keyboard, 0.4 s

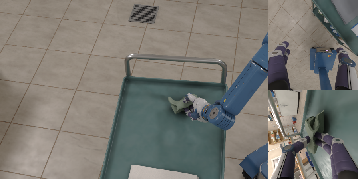R 106 1379 1062, -42 57 70, 28 82 -49, 8, tips 0 -14 145, 12 11 145, -12 12 145. L 348 1436 606, 0 100 0, -53 0 85, 126, tips 0 75 145, 12 -74 147, -12 -74 147. Camera 2261, -6 77 64, 100 7 0

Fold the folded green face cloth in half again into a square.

R> d10 f30 s19 k2 l1 x8
